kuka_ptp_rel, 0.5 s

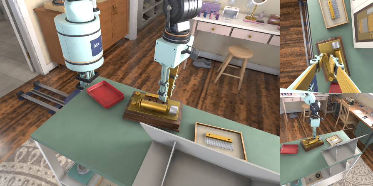R joints 29 45 95 0 40 166, 759 -398 99, 0 0 -100, -25 -97 0, 29. Torso joints 165. Base. Camera 872 -965 576, -29 71 -65, 91 41 4

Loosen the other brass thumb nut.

PTP_REL {A1 0.03, A2 0.04, A3 -0.05, A4 0.12, A5 0.05, A6 -0.32}
GRIP(16.1)
